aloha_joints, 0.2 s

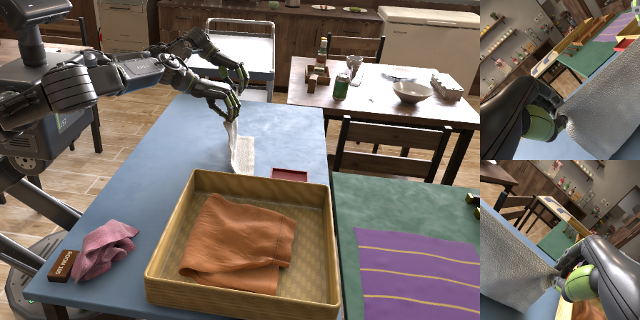R joints 120 21 -107 97 57 -60 81, 592 -2 195, 38 6 -92, 91 16 39, 0, tips 17 43 122, 21 57 125, 4 58 125, -12 53 122, -28 55 109. L joints 82 53 -56 104 60 -66 32, 590 222 192, 37 -10 -93, -89 25 -38, 0, tips 15 -44 122, 21 -58 125, 4 -57 124, -12 -54 122, -28 -57 109. Torso joints 242. Base. Camera 733 -1009 667, -8 85 -52, 99 13 5
[1.423, 0.933, -0.986, 1.807, 1.048, -1.150, 0.558, 0.00, 0.015, -0.044, 0.122, 0.021, -0.058, 0.125, 0.004, -0.057, 0.124, -0.012, -0.054, 0.122, -0.028, -0.057, 0.109, 2.092, 0.365, -1.866, 1.688, 1.003, -1.049, 1.414, 0.00, 0.017, 0.043, 0.122, 0.021, 0.057, 0.125, 0.004, 0.058, 0.125, -0.012, 0.053, 0.122, -0.028, 0.055, 0.109, 0.242, 0.000, 0.000, 0.000]

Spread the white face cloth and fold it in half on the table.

[1.395, 0.970, -0.986, 1.878, 1.048, -1.170, 0.595, 0.00, 0.017, -0.052, 0.119, 0.020, -0.052, 0.122, 0.004, -0.055, 0.123, -0.012, -0.054, 0.122, -0.028, -0.056, 0.109, 2.083, 0.381, -1.864, 1.757, 0.997, -1.081, 1.455, 0.00, 0.017, 0.052, 0.118, 0.021, 0.049, 0.122, 0.005, 0.055, 0.124, -0.012, 0.053, 0.122, -0.028, 0.054, 0.109, 0.242, 0.000, 0.000, 0.000]
